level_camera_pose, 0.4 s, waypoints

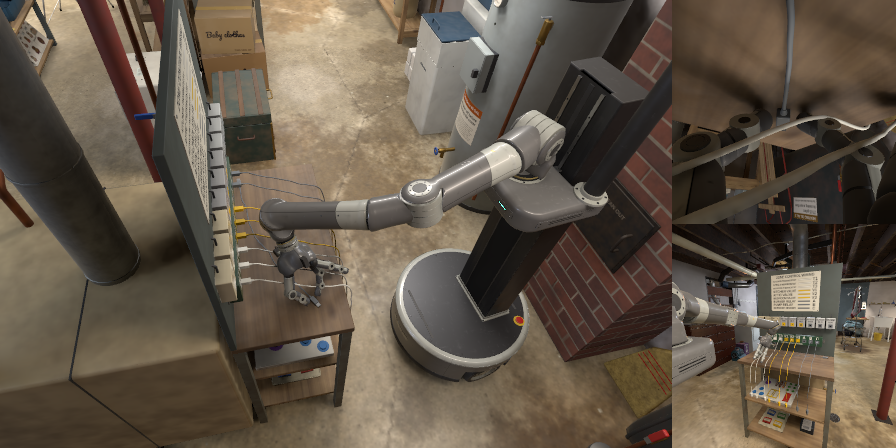R -38 1116 637, 36 85 -39, 72 1 69, 24, tips 0 -24 176, 30 124 158, 0 23 178, -30 124 157. Base. Camera 1919, 3 77 63, 100 -3 0
R491779409536585461572501569024t500500500i500500500m500500500r500500500 B500500500

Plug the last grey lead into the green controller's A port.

R491779409536585461572502569013t500505500i500501499m500495500r500501500
